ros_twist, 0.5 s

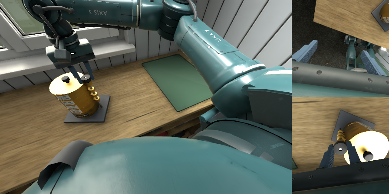R 474 -6 1008, 0 1 -100, -6 100 1, 31. L 355 349 1157, 0 0 -100, 0 -100 0, 110. Base. Head -31 51. Camera 95 -39 1273, 55 -32 -77, -51 -86 0

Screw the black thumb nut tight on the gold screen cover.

right_twist: {linear: {x: 0.000, y: 0.001, z: -0.002}, angular: {x: 0.01, y: 0.01, z: -1.97}}
right_gripper: {position: 0.028}
left_twist: {linear: {x: 0.000, y: 0.000, z: 0.000}, angular: {x: 0.00, y: 0.00, z: 0.00}}
left_gripper: {position: 0.110}
cmd_vel: {linear: {x: 0.000, y: 0.000}, angular: {z: 0.000}}
head: {pan: 0.00, tilt: 0.00}
